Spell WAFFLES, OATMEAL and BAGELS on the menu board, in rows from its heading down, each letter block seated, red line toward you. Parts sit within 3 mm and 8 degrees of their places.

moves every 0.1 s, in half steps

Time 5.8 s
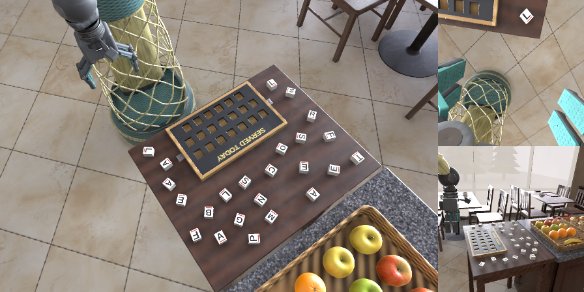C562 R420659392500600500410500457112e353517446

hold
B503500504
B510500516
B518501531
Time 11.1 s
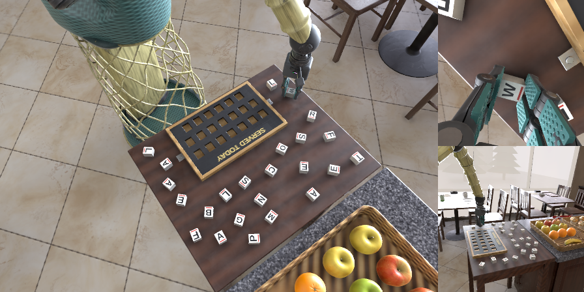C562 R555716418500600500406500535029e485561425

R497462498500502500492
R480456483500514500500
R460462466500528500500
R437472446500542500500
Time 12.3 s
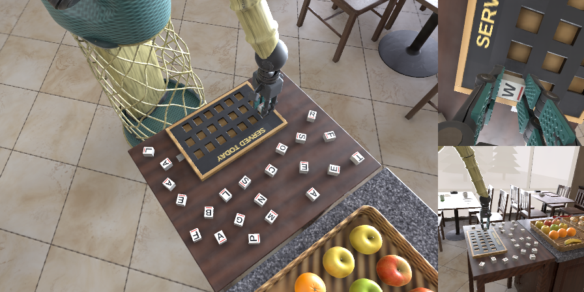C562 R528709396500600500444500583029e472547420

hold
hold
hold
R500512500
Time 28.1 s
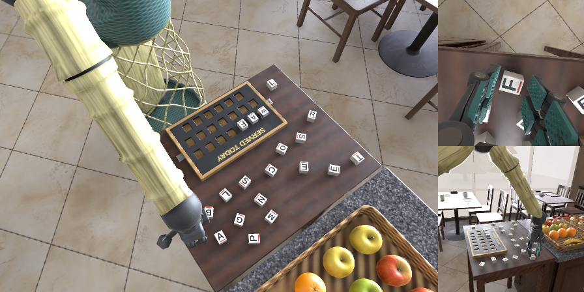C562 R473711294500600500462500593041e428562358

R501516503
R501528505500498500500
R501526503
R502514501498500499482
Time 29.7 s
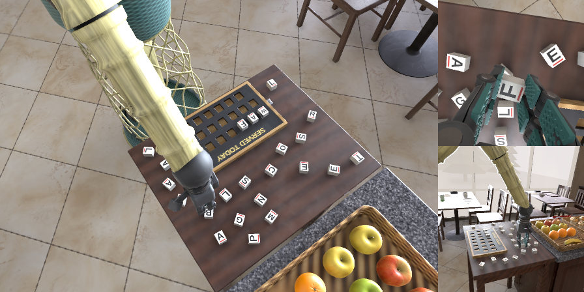C562 R480702316500600499456501590029e433548372

R540494615502492501500e534468556
R541496618503492499500
R539500617501492498500
R541504618500492500500
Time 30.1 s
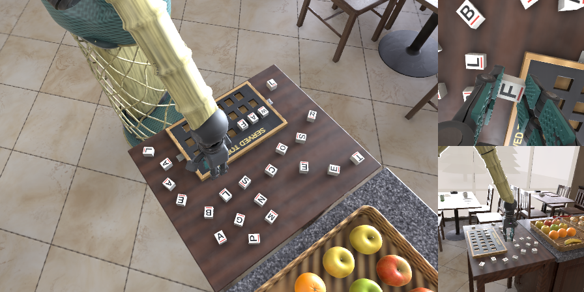C562 R489701341500600499451501587029e441542385

R541506618502492501500e542486558
R542508616502492501500e540490554
R536512606501492498500
R529516595501492498500
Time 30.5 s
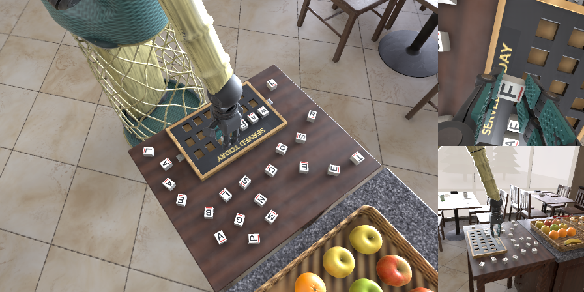C562 R497703366500600499446501584029e451539399

R523520570
R517522545502498501500
R508526521
R503528507
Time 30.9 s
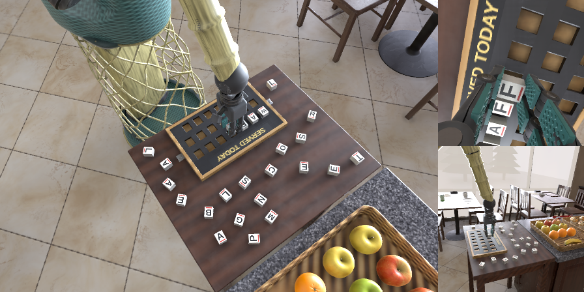C562 R501707377500600500444500583029e458541404

R500518500
hold
hold
hold
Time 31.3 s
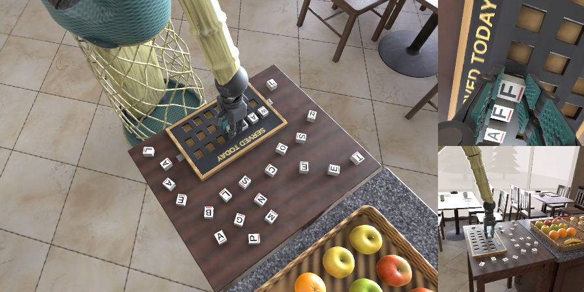C562 R501710377500600500444500583029e459543403

R500510500500498500500
R500520500
R500518500
R500510500500500500511
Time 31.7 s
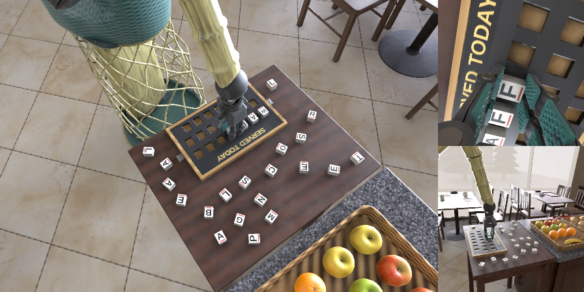C562 R501713377500600500443500582029e461545402

hold
hold
hold
R500498500
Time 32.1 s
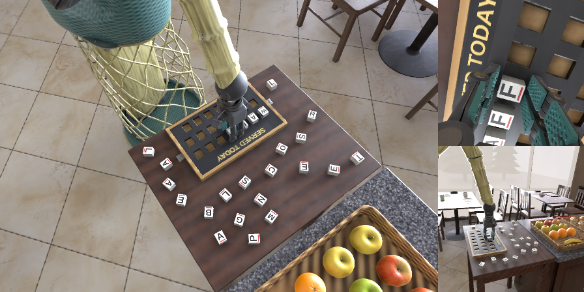C562 R501714377500600500443500582041e461545402

R500480500
R499462497
R496462479500498500500
R495476455500496500500e469492470
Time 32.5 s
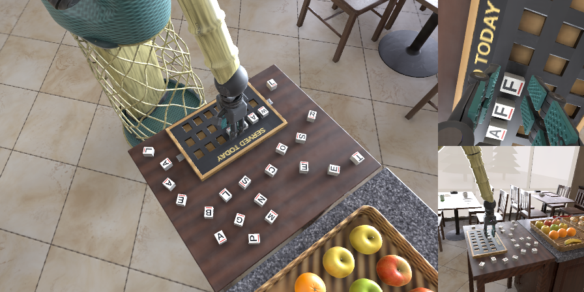C562 R501708375500600500443500582041e457542403

R493486426500496500500
R489490407500494500500
R487492398500492500500
R488494397500492500500
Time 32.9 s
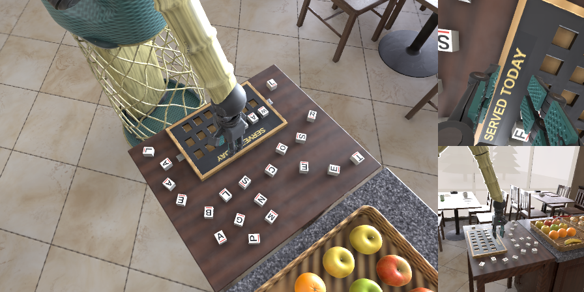C562 R499705357500600500439500579041e449543391

R486500391500492500500e461528432
R488506392498492499500e463532433
R488510399498494499500e472534441
R489514414498494499500e480536448
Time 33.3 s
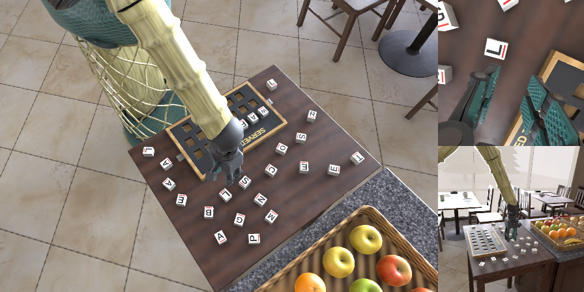C562 R496707334500600501435500576041e442550376

R493522438e490536459
R496528460497496501500e500532472
R498518480e504518486
R500506496e502506497
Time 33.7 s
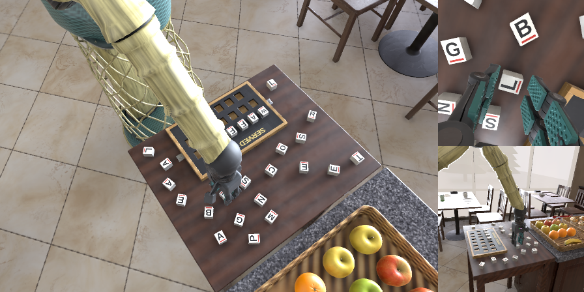C562 R495712323500600500433500574041e440557369

Re502500501
R501498503500500500500
hold
R500502500
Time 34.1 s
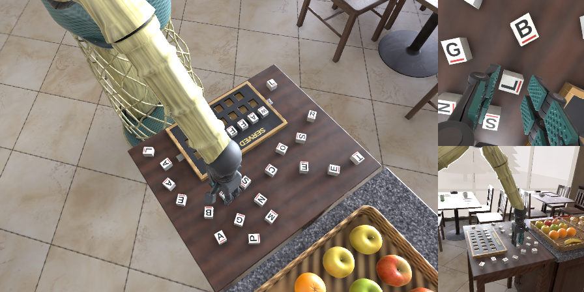C562 R495711323500600500433500574041e440557369

R500512500
R501524503
R501524503
R500518500500500500482
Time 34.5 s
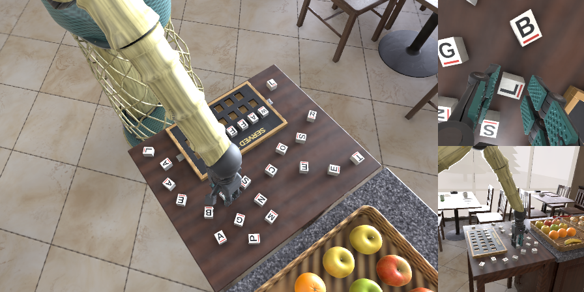C562 R495715324500600500433500574041e442559368

R500508500
hold
hold
R500496500
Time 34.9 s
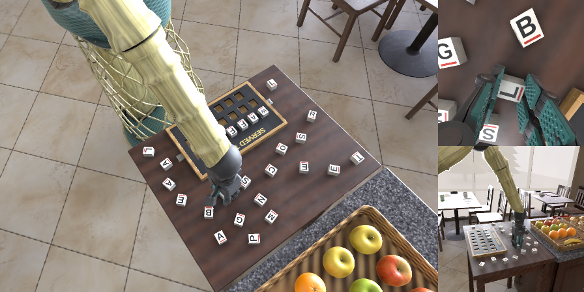C562 R495716323500600500433500574029e442560368

R500480500500500500491
R499460506500502500500
R499446529
R497446555500504500500
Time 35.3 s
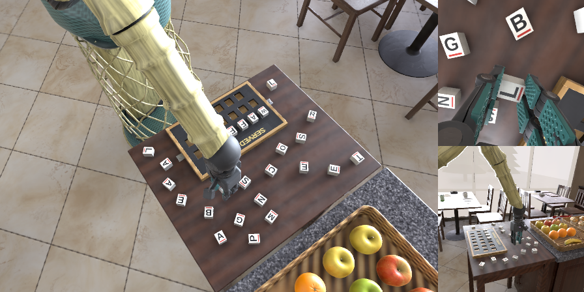C562 R494708327500600500433500575029e440554371

R496458584500508500500
R495472605502510501500
R494486618502510501500
R495498621502510501500e523464566
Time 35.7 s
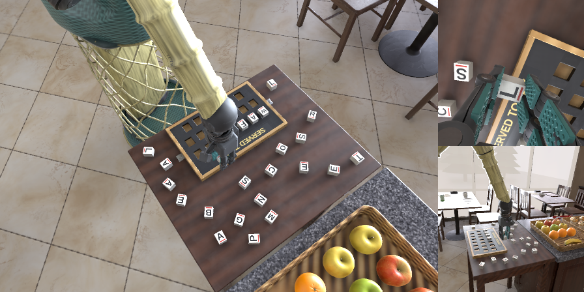C562 R493703347501600500438500579029e443543386

R493508615502508501500e528474559
R493512601502508501500e527484552
R495518574500506500500e526494534
R497522547500504500500e522504518
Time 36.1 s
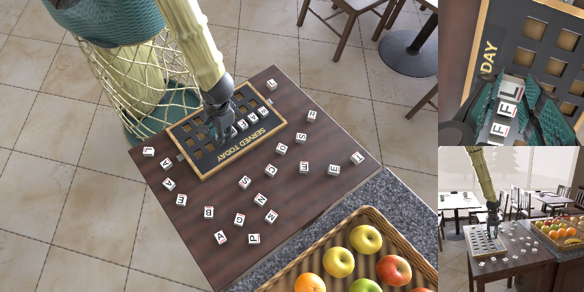C562 R492706369500600499443501582029e449539397

R500526523e519514500
R499528509e515518490
R499518502e508512491
Re502504497
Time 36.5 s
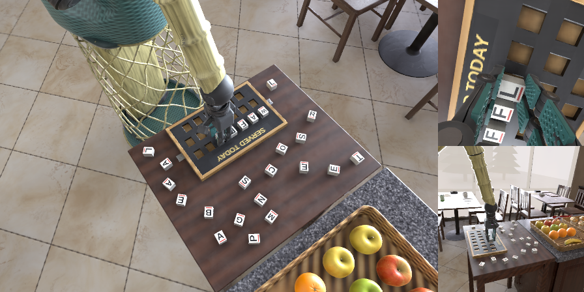C562 R492711371500600500444500583029e453542397

hold
hold
R502510501
R503520499
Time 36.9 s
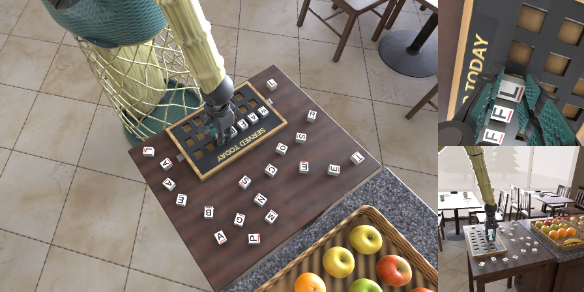C562 R492712371500600500444500583029e453542397

R501518498
R500510500500500500511
R499504502
hold
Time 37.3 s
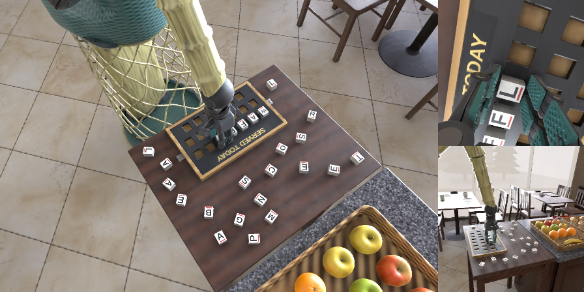C562 R492714371500600500444500583040e455544396

hold
R500496500
R500480500
R498462496500502500500
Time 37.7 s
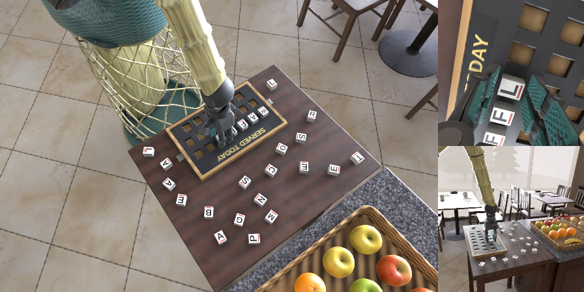C562 R492711371500600500444500583041e454543396

R486464480500510500500
R474476458500520500500
R458486430500530500500
R448488412500538500500
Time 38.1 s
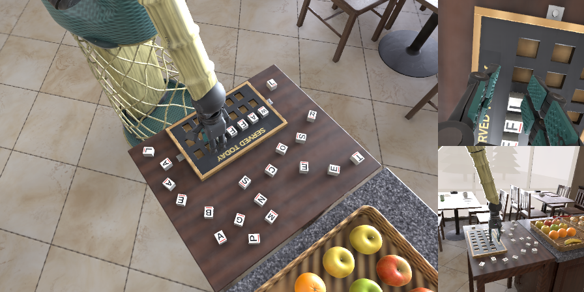C562 R485706360500600500459500591041e447539394

R440490403500542500500e455504454
R437494399500544500500
R438500397500546500500
R442504399500544500500
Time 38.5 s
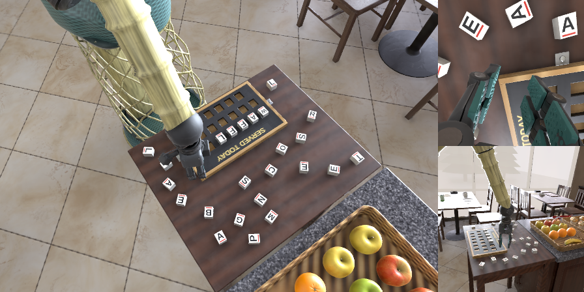C562 R472705338501600501492499600041e438541384

R444512408499540502500
R450518421499536502500e485526458
R462524439497528501500
R475528459497518501500
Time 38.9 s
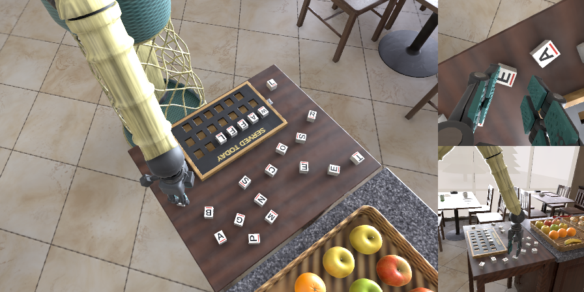C562 R463709323500600501514499599041e434546375

R488520481
R499504495498502499500
R501498503
R501498503500500500500
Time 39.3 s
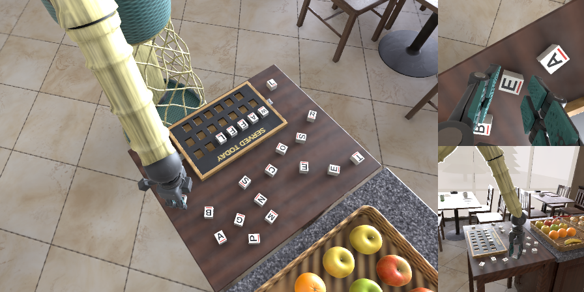C562 R461711320501600500518500598041e434548372

hold
R502500501
hold
hold
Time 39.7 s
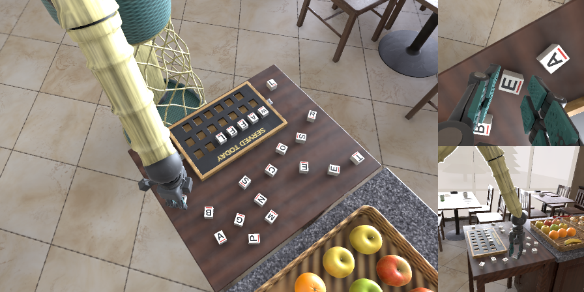C562 R461711320500600500518500598041e434549372

hold
R501498503
hold
hold
hold
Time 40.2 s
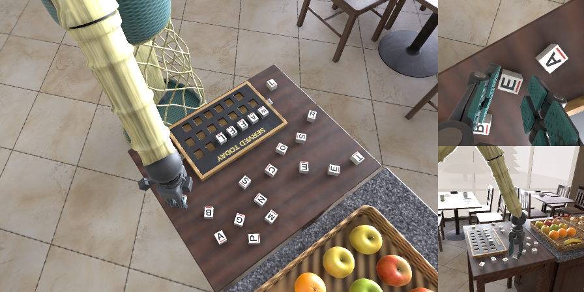C562 R461711321500600500518500598041e434548373

R501514498
R499526497
R498526499
R500516500500500500482
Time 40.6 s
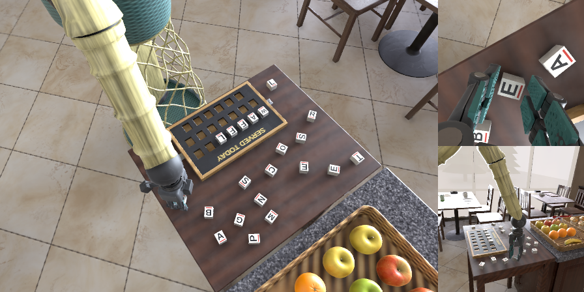C562 R461715320500600500518500598041e435551371

hold
hold
hold
R500498500
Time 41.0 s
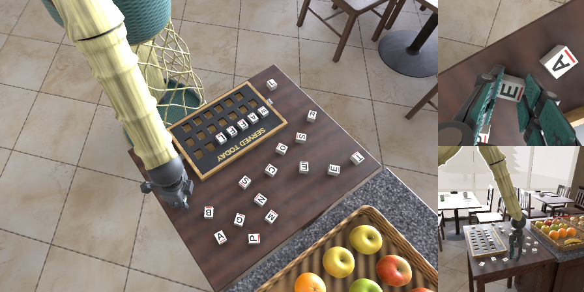C562 R461716320500600500518500598029e436552370

R500480500500500500491
R501460505
R511446528499488502500
R525446552499474502500
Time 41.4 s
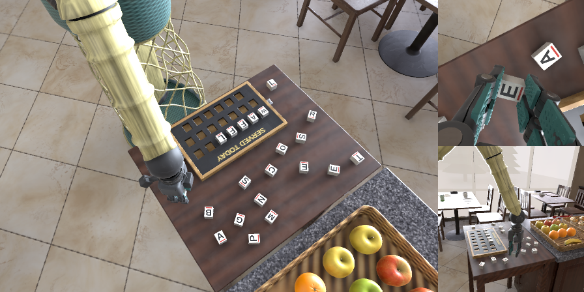C562 R463708324500600500511500599029e435546375

R540456578500462500500e497456547
R548472599500452500500e503464546
R552486611502446501500e514472546
R557498614502444501500e524482542
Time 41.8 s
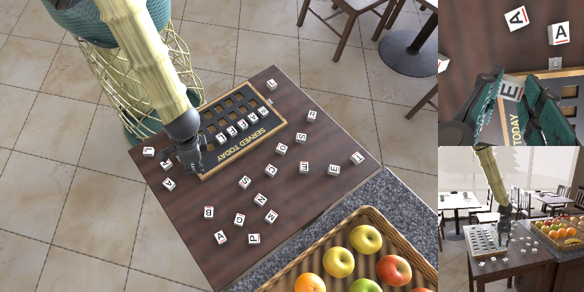C562 R473702345500600500475500597029e437538386

R554508608502446501500
R546514593501454498500
R535518570501464498500
R521522546503476499500
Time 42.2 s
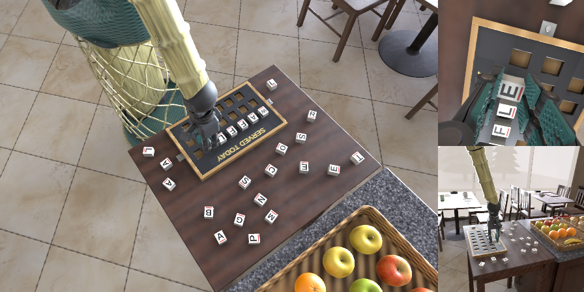C562 R482706363500600499446501584029e444537394

R510528522503488499500
R504528509
R500516500
R500506500
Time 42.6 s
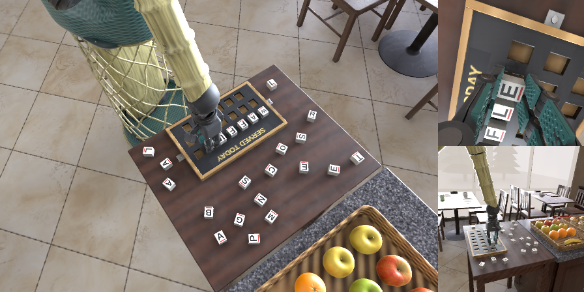C562 R483710365500600500444500583029e447541392

hold
hold
hold
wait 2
R498500499
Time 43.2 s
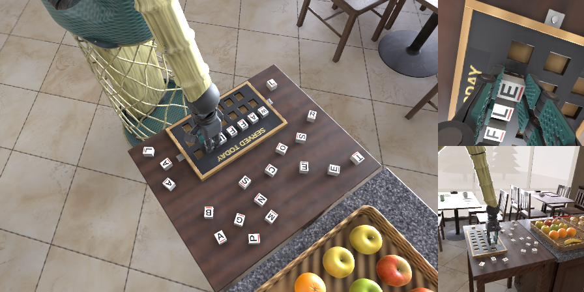C562 R483710365500600500444500583029e447541392

hold
R500500500
hold
hold
R502508501
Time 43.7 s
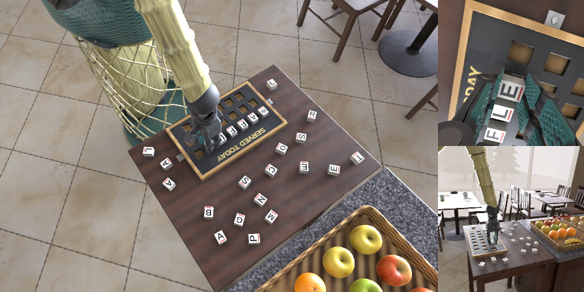C562 R483710365500600500444500583029e447541391

R502518501500502500500
R500516500
R500510500500502500511
hold
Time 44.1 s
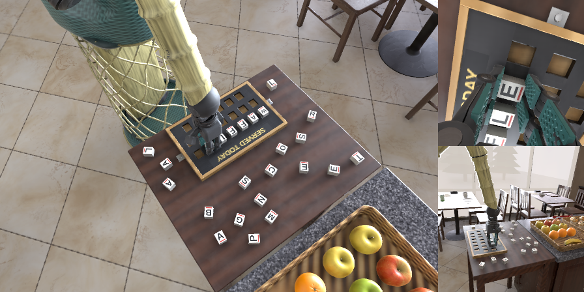C562 R483714365500600501445500583030e449543390

hold
hold
R500496500
R500480500
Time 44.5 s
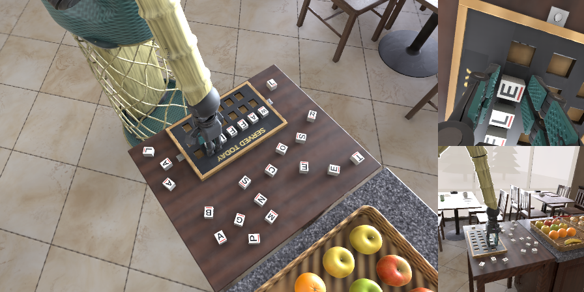C562 R483713365500600501445500584041e449543390

R501464498500496500500
R512464488499476502500e473482498
R523476474499454502500e472496476
R536488456500432500500
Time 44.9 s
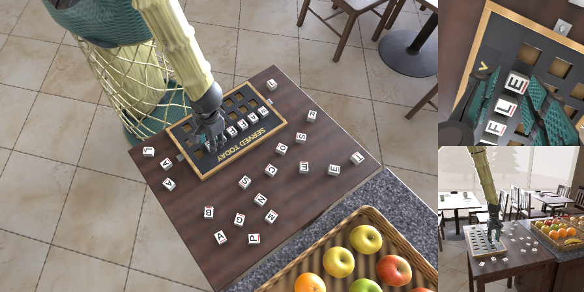C562 R485707362500600500431500572041e444540390

R547492446500412500500
R551494439500402500500
R553496439500396500500e451548414
R554500437500396500500e451558412
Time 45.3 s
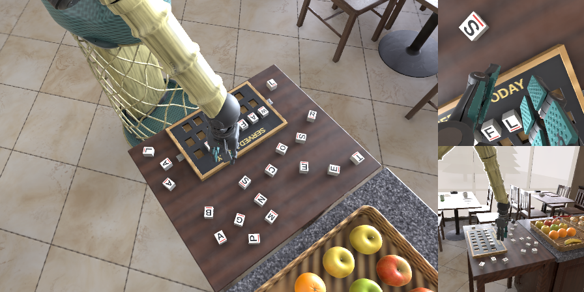C562 R496706350499600500400499509041e435547374

R554504437500398500500e458564419
R550508441498404499500e467568426
R543514451499416497500e478564440
R533522464499436497500e491556457
